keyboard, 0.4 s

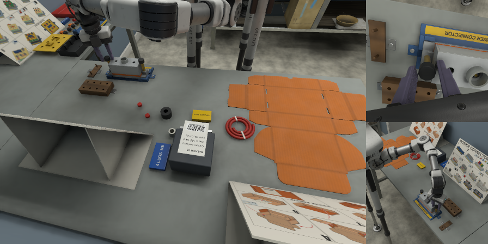R -370 435 687, 0 100 1, 98 0 19, 32. Base. Camera 524, -6 81 59, 100 7 0

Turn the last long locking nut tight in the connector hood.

> e4 x32
